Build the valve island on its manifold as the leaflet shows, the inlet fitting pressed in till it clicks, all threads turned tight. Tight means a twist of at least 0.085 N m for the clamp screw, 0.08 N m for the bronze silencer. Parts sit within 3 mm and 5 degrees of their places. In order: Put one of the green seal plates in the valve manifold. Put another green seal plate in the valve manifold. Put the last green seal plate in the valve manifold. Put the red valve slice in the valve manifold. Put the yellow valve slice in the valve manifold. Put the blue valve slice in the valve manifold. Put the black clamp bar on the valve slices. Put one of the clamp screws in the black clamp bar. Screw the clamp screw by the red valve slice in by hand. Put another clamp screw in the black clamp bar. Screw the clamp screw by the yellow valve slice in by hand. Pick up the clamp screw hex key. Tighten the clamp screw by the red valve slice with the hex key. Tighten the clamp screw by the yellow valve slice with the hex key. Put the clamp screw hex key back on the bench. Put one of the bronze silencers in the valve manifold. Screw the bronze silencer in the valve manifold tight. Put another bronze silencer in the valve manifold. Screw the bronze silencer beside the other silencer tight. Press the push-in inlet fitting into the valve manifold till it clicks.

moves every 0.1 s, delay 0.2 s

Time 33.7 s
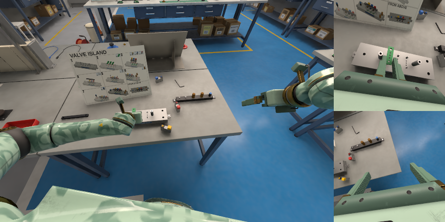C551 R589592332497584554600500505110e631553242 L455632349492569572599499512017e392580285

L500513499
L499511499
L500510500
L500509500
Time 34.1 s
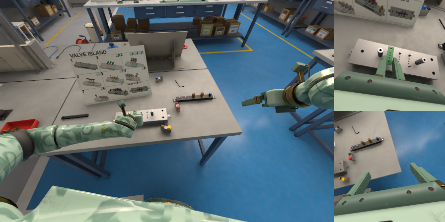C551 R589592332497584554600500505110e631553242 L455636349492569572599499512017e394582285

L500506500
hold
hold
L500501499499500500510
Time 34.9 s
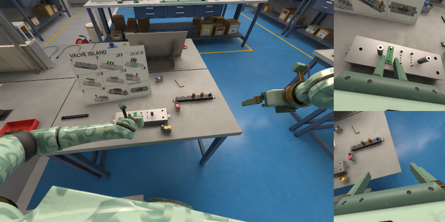C551 R589592332497584554600500505110e631553242 L455639349492569572599499512024e394582285

hold
L499491500
L499476500
L489468497500500500512
L471470491
L453480485
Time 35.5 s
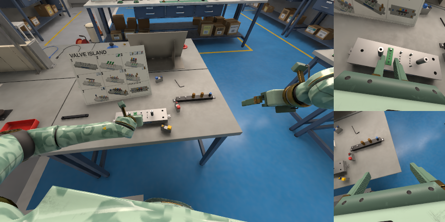C551 R589592332497584554600500505110e631553242 L453631349493569572599499511034e391579284

L441490482
L437497481
L436500480499500500500
L437500480
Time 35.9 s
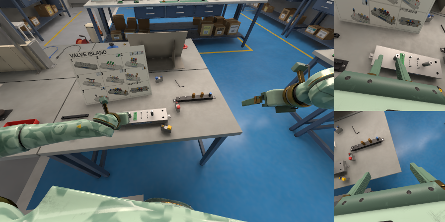C551 R589592332497584554600500506110e631553242 L435626343492569572599499512036e374565273

L436500479499500500500
L435500479
L436500480
L437502480499500500500
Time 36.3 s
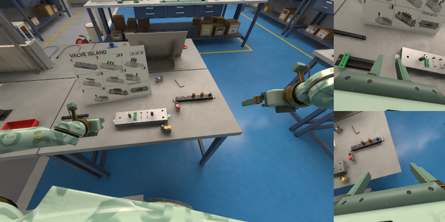C551 R589592332497584555600500506110e631553242 L409626335493570571599499511036e363545259

L441504481
L453509485
L473517491
L489517496
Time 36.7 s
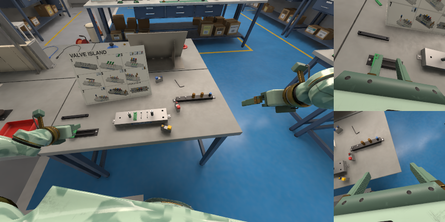C551 R589592332497584554600500506110e631553242 L383627327493570571599499511036e361532251

L498509499
hold
hold
L499508500
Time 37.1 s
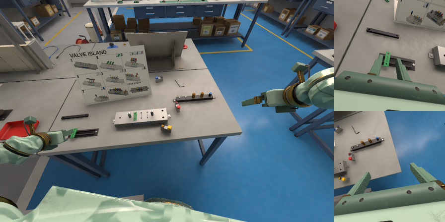C551 R589592332497584554600500505110e631553242 L379632326493570571599499511036e361535252

L498517500
L498522500
L499521500
L500516499
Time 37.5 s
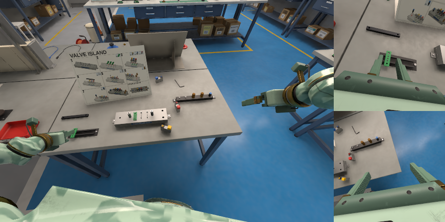C551 R589592332497584554600500505110e631553242 L378638326493570571599499511036e361539254

L500511499
L500506500
L500502500
hold
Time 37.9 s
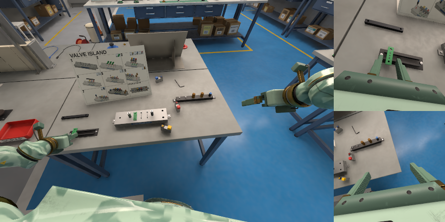C551 R589592332497584554600500505110e631553242 L378644326493570571599499511036e362543255

hold
L500499500499500500464
hold
hold
